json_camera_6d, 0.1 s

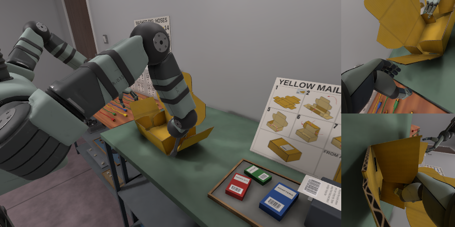R 65 93 798, 60 41 69, -60 -34 73, 0, tips 13 45 100, 13 53 106, 6 38 53, -8 36 47. L -217 -49 1011, 22 89 41, -96 27 -7, 51, tips 13 -8 104, 18 -71 105, 3 -71 105, -10 -72 102. Base. Camera 1317, -6 -91 -41
{"right": {"position": [0.065, 0.093, 0.798], "rotation": [-0.530, 0.847, -0.039, -0.597, -0.340, 0.727], "gripper": 0.000, "thumb": [0.013, 0.045, 0.100], "index": [0.013, 0.053, 0.106], "middle": [0.006, 0.038, 0.053], "ring": [-0.008, 0.036, 0.047]}, "left": {"position": [-0.217, -0.049, 1.011], "rotation": [0.173, 0.381, -0.908, -0.961, 0.268, -0.071], "gripper": 0.051, "thumb": [0.013, -0.008, 0.104], "index": [0.018, -0.071, 0.105], "middle": [0.003, -0.071, 0.105], "ring": [-0.010, -0.072, 0.102]}, "base": [0.000, 0.000, 0.000]}

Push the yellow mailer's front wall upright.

{"right": {"position": [0.064, 0.102, 0.802], "rotation": [-0.533, 0.844, -0.057, -0.602, -0.331, 0.727], "gripper": 0.000, "thumb": [0.019, 0.075, 0.077], "index": [0.024, 0.008, 0.073], "middle": [0.005, 0.038, 0.053], "ring": [-0.008, 0.036, 0.047]}, "left": {"position": [-0.217, -0.050, 1.011], "rotation": [0.173, 0.381, -0.908, -0.961, 0.267, -0.071], "gripper": 0.051, "thumb": [0.013, -0.007, 0.104], "index": [0.018, -0.071, 0.105], "middle": [0.003, -0.071, 0.105], "ring": [-0.010, -0.072, 0.102]}, "base": [0.000, 0.000, 0.000]}
